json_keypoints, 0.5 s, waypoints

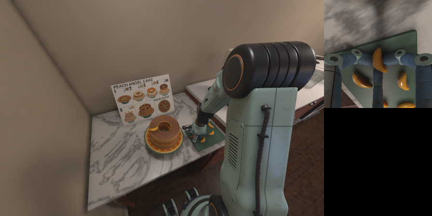R 325 -169 10, 0 0 -100, 70 -72 0, 20, tips 0 -18 133, 16 9 133, -16 9 133. Base. Camera 50 179 650, 67 -27 -69, -38 -93 0
{"arm": {"points": [325.2, -169.3, 129.8, 310.8, -154.6, 9.9, 338.9, -183.4, 9.7], "thumb": [0.0, -17.8, 133.1], "index": [16.1, 9.5, 133.0], "middle": [-15.5, 8.9, 132.9]}, "base": [0.0, 0.0, 0.000]}

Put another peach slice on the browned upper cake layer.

{"arm": {"points": [325.2, -169.4, 129.3, 311.5, -155.3, 9.4, 338.2, -182.8, 9.2], "thumb": [0.0, -20.8, 131.9], "index": [13.7, 7.4, 130.8], "middle": [-13.0, 7.3, 130.7]}, "base": [-0.2, -0.1, 0.000]}
